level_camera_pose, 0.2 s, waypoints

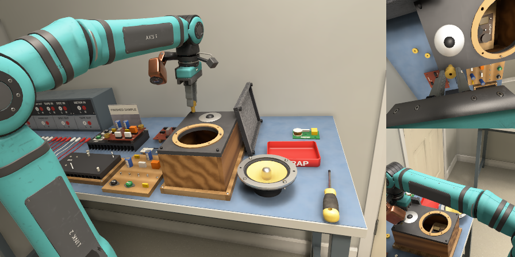R -47 280 830, -9 100 2, -33 -1 -94, 25. Camera 476, -6 42 91, 99 15 0
R488570458491600502467499406025

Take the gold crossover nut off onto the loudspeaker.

R488573458492600503467500406000
